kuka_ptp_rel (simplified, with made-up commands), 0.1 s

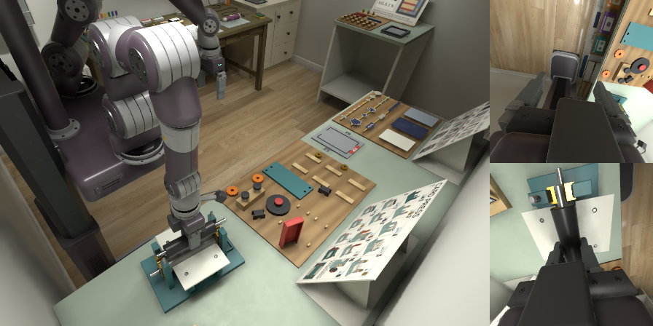R joints 91 9 56 122 1 -7 96, 55 -377 982, 0 0 -100, 16 99 0, 36. L joints -33 31 3 100 0 46 33, 411 -42 1148, 0 0 -100, 0 -100 0, 94. Torso joints 864. Base. Camera -171 -767 1679, 53 49 -69, 71 -70 5

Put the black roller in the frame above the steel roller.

R: PTP_REL {A1 0.02, A2 -0.05, A3 0.02, A4 0.07, A5 -0.02, A6 -0.05, A7 0.00}
R: GRIP(0.0)
L: PTP_REL {A1 0.04, A2 -0.05, A3 0.02, A4 0.06, A5 0.02, A6 -0.04, A7 -0.05}
